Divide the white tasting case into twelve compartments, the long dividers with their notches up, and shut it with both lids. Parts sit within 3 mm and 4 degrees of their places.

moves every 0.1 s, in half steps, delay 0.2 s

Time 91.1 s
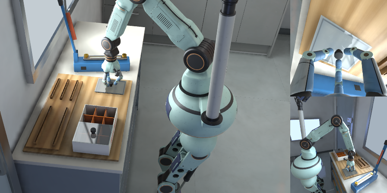C539 R470782624500600500400500507025t500479645i518510644m483510644e502642604

Rt500504500i497498500m503498500
Rt500506500i496498500m504498500
Rt500505500i496498500m504498500
Rt500500499i496498500m504498500
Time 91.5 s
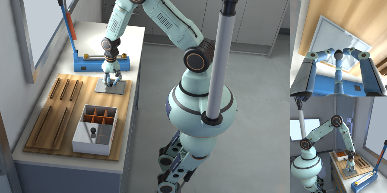C539 R470782624500600500400500507022t500481647i517510646m484509646e502642604

R500500500t500503499i498499499m502499499
Rt500512495i488493493m512493493
R500498500t500520490i479488486m521488486
R500482500t500522488i474485482m525485482
R500462500
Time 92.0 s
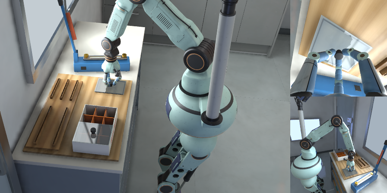C539 R471782624500600500400500507018t500484646i515509646m486508646e502642604

R500438500
R500418498i476484483
R497408488m525486483
R496414472
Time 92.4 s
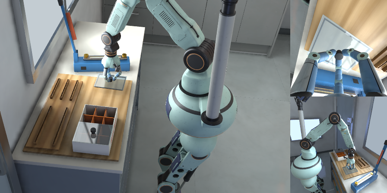C539 R470770624500600500400500507017t500484646i515509646m486508646e509633601

R491446442
R487476413
R486494401
R486498401
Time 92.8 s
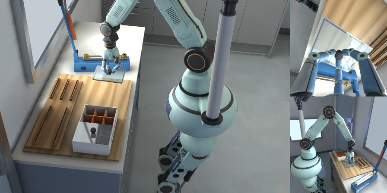C539 R469757611500600500400500507017t500484646i515509646m486508646e515624591

R486500401
R488500398
R488500398
R486500399
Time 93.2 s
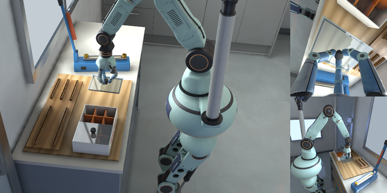C539 R467757590500600501400500507017t500484646i515509646m486508646e514623580

R486500401498502500500
R486500399
R486500401
R488504408
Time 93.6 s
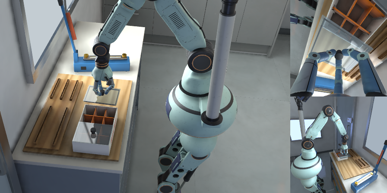C539 R464757568500600501400500508017t500484646i515509646m486508646e512623569

R493516432
R495526460
R499526484
R499516496
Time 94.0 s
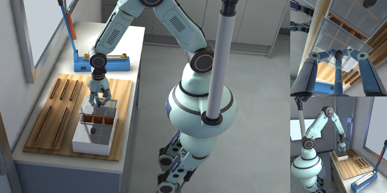C539 R463760553500600501400500508017t500484646i515509646m486508646e509626561

R500508500
hold
hold
hold
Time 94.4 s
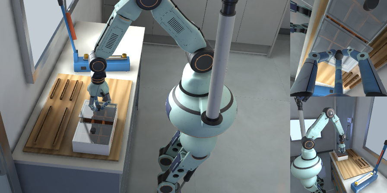C539 R462762552500600500400500508017t500484646i515509646m486508646e508627561

hold
R500508498500498498500
R501514494497496497500
R501514494
R500512498500498498500
R500510500
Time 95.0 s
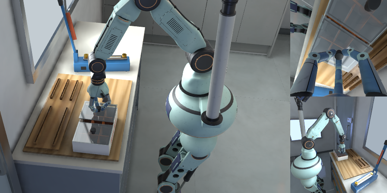C539 R463764551502600499400502506017t500484646i515509646m486508646e506629560

R500508500
R500508500
R500508500
R500508500
